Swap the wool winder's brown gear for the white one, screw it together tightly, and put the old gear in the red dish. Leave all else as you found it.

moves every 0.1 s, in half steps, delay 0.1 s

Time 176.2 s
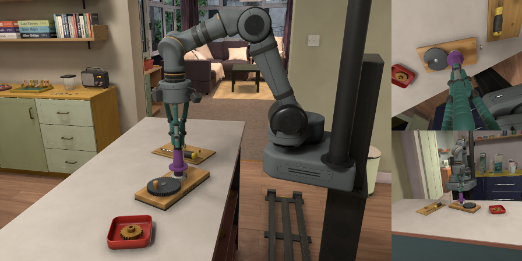C519 R482592486500600500493500600015e538503478

R500502500500408500500
R502500499500444500500
R500500500499480498500
hold
R498502501500500500485
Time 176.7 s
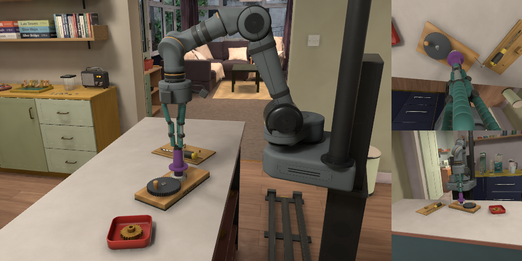C519 R482592486501600500435501576015e538502479

hold
hold
R500500500
hold
hold
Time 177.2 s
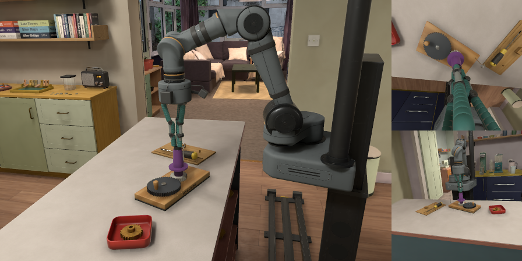C519 R481592486501600500435501576008e538502479

hold
hold
R501500502500508500500
R501500502500540500500
R500500500502576499500
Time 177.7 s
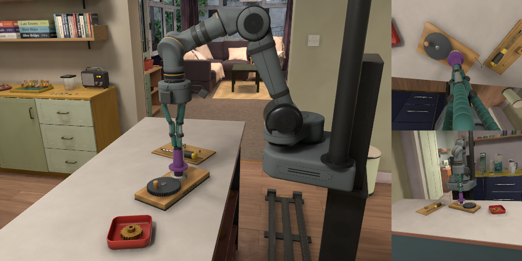C519 R481592486501600500437501578007e538502479

R500500500502596499500
R500500500500600500500
R501500502500598500500
R501500502500598500500e503508490
R501500502500600500500
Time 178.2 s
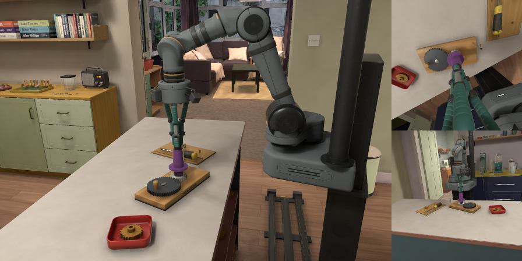C519 R481592486501600500514500599007e538503478

R500500500503598501500
R500500500502598499500
R500500500500598500500
R500498500500600500500
R501498502502600499500
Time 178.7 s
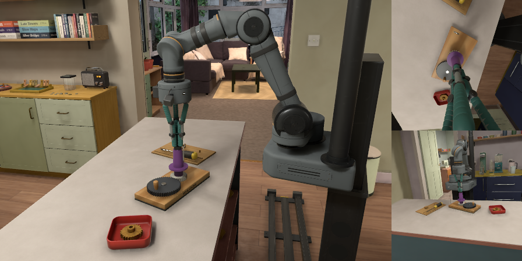C519 R481592486501600500587500549007e538504476

R500498500502598499500
R500498500501592502510
R500498500501558502508
R500496500500520500500
hold
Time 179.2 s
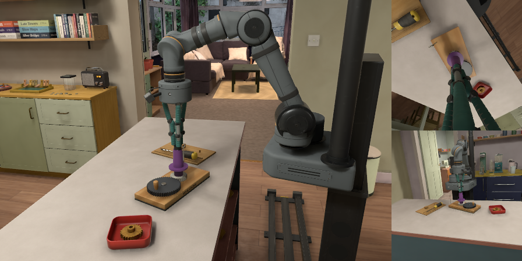C519 R481592486500600500596500472014e538505476

hold
hold
hold
hold
R500488500
R501474502500500500540
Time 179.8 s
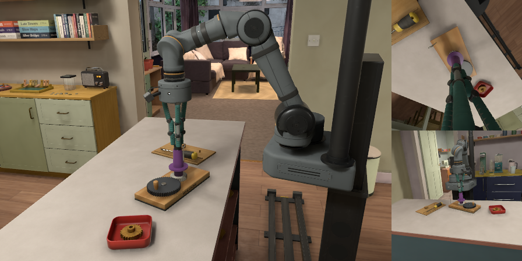C519 R481592486501600500596499471015e538505476

R501462508500500500540
R503462518500498500540
R503472525500488500540
R504486533500478500540
R507502545500470500537
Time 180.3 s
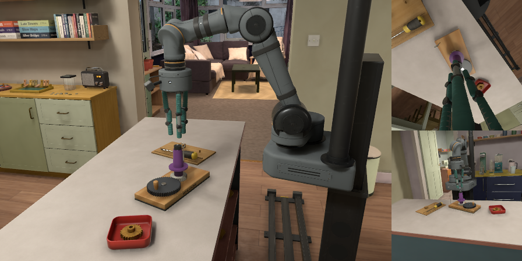C519 R482584489500600500597500474037e540503477

R508512559500466500500
R507516568500462500500
R507518568500462500500
R509518567500462500500e489508526
R509518567500462500500
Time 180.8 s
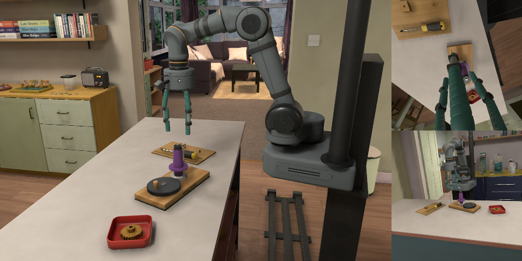C519 R484586505500600500600500506074e539502484

R509518567502462499500
R506522566502462499500
R507528562500462500500
R507532557500464500500
R507540551503464501500
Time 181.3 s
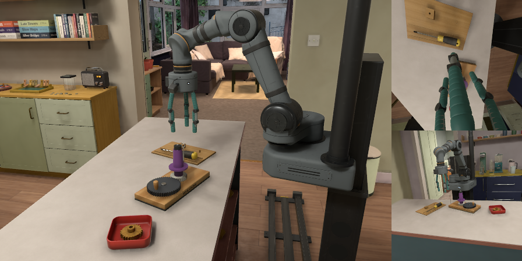C519 R487592523500600499591500541074e536504492

R505548545503462501500
R505554541500462500500
R504558539500462500500
R502558533500464500500
R503552525501468502500
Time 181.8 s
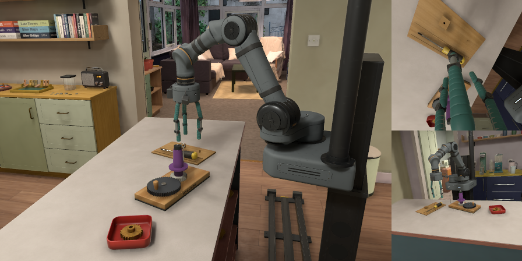C519 R489606535501600499571500570074e531507501

R503540514501476502500
R502526506501484502500
R499512503
R500504500
hold
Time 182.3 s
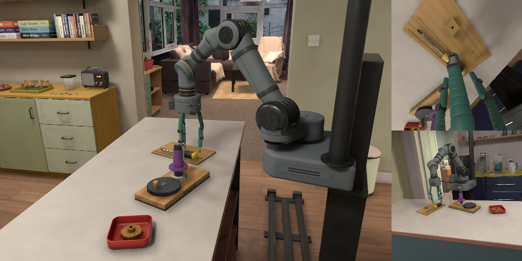C519 R489615538500600499556501583074e528510505

hold
hold
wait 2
R500508500
R500520500501500497500
R500532500
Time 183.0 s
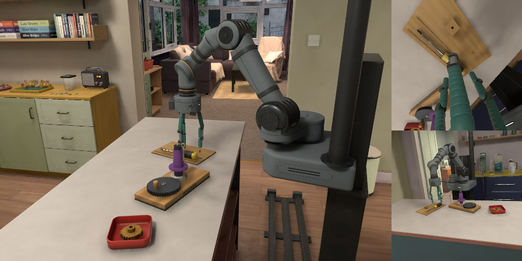C519 R489616538500600499556501583074e528510505

R500538500
R503532501
R500522500500500500500
R500510500
hold
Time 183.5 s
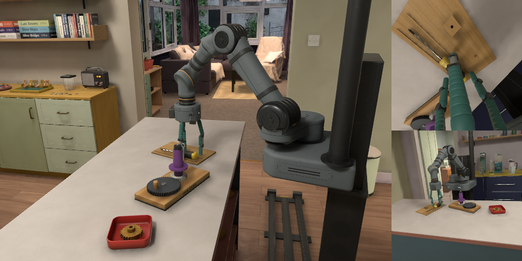C519 R490624538501600500556500583074e525514508

hold
R500500500500500500460
R500502500500500500460
R500500500500500500460
R500500500500500500460
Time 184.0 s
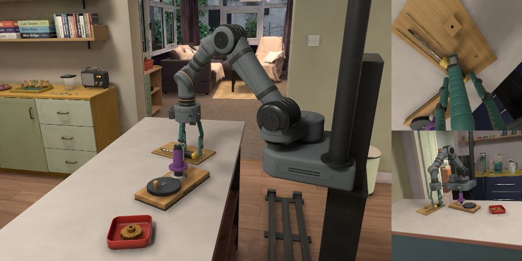C519 R489624538501600500556500583069e525514508

R500500500500500500460
R500500500500500500460
R500500500500500500460
R500500500500500500490
R500500500500500500490
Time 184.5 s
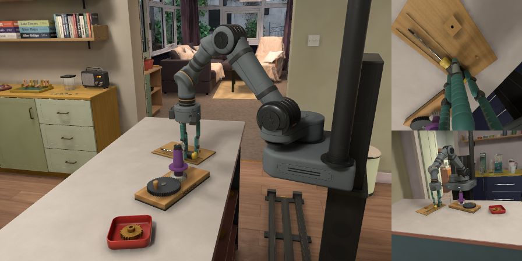C519 R490624538501600500556500583041e525514508

R500500500500500500490
hold
hold
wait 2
R500488500
R500472500
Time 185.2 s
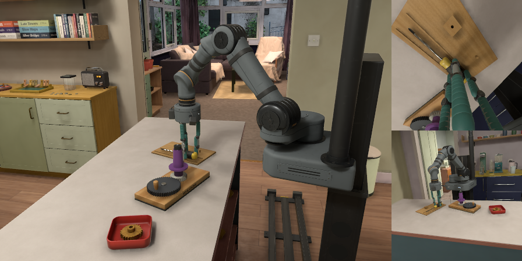C519 R490624538501600500556500583040e525514508

R501452502
R504440505
R504446509496504500500
R502458512489510498500
R504460516480516497500
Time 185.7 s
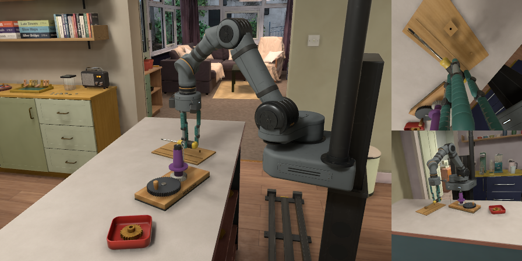C519 R490612539501600499557500582040e529509506

R508456521473520498500
R509452524471524498500
R508452527471524498500
R508452527471524498500
R510452526470526499500
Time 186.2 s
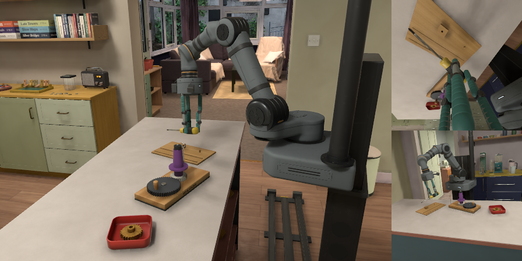C519 R492600545500597477571516568040e528508519

R511452528470526499500
R509452529471524496500
R509452529471524496500
R509452529470524499500
R510452531470524499500
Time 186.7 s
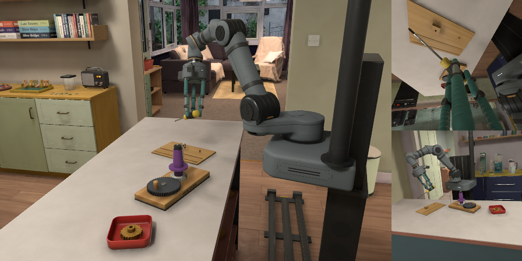C519 R495587552494588453585530544040e529510537

R510452531471524498500
R508454531471526496500
R510456532469526497500
R511458534470524499500
R509460535471524498500
